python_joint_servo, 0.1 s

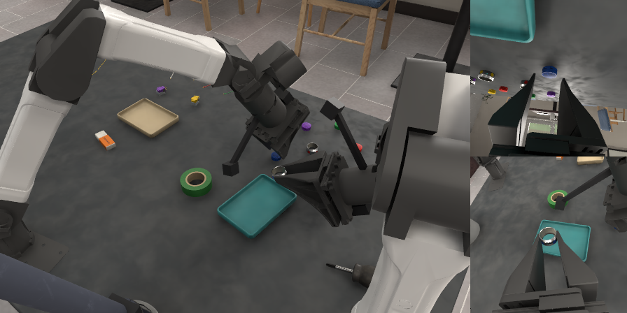R joints 4 4 132 44 29 92, 300 -111 118, -6 87 -48, 100 6 -2, 23. L joints 43 37 81 29 100 16, 450 -42 21, 50 -23 -83, 42 91 0, 38. Camera -143 -254 580, 66 34 -67, 43 -90 -4
right.servo_j([0.075, 0.063, 2.302, 0.769, 0.502, 1.606])
right.gripper.move(0.023)
left.servo_j([0.756, 0.654, 1.416, 0.507, 1.748, 0.273])
left.gripper.move(0.038)

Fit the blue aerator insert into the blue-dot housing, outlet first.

right.gripper.move(0.013)
left.servo_j([0.750, 0.654, 1.416, 0.507, 1.725, 0.243])
